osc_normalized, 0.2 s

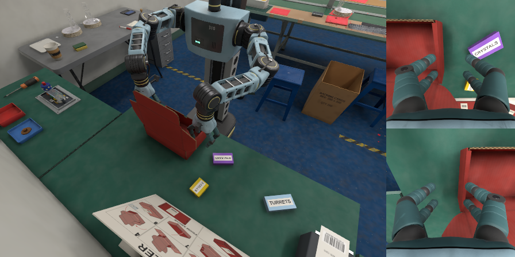R 591 -12 906, 0 3 -100, 3 100 3, 52, tips 19 -35 131, 19 34 132, -19 34 131, -19 -34 131. L 600 289 906, 0 -3 -100, 3 100 -3, 52, tips 19 34 131, 19 -34 131, -19 -34 131, -19 34 131. Base. Camera 968 498 1489, -51 -36 -78, -56 83 -1

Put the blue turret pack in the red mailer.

[-0.006, -0.009, -0.002, 0.000, 0.000, 0.000, 0.07, 0.000, 0.000, 0.000, 0.000, 0.000, 0.000, 0.000, 0.000, 0.000, 0.000, 0.000, 0.000, 0.000, 0.000, 0.000, 0.000, 0.000, 0.000, 0.06, 0.000, 0.000, 0.000, 0.000, 0.000, 0.000, 0.000, 0.000, 0.000, 0.000, 0.000, 0.000, 0.000, 0.000, 0.000]
